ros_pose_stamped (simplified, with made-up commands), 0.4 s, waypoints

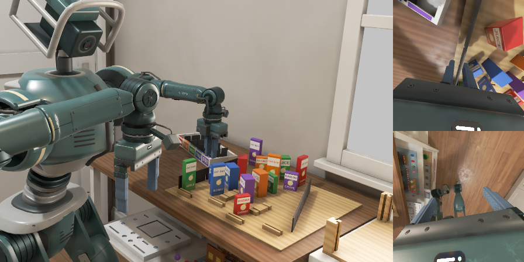R 364 -202 243, 0 0 -100, 0 -100 0, 110. L 261 490 96, 1 1 -100, 92 -40 0, 20. Base. Camera 798 -959 647, -36 88 -29, 92 39 4
right_pose: {position: {x: 0.3643, y: -0.2020, z: 0.2433}, orientation: {x: -1.000, y: 0.000, z: 0.000, w: 0.000}}
right_gripper: {position: 0.1100}
left_pose: {position: {x: 0.2608, y: 0.4895, z: 0.0962}, orientation: {x: -0.838, y: -0.546, z: -0.004, w: 0.001}}
left_gripper: {position: 0.0198}
base: {forward: 0.0000, left: 0.0000, turn_left: 0.000}

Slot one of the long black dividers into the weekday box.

left_pose: {position: {x: 0.2727, y: 0.4838, z: 0.0693}, orientation: {x: -0.838, y: -0.546, z: -0.004, w: 0.001}}
base: {forward: -0.0001, left: 0.0001, turn_left: 0.000}
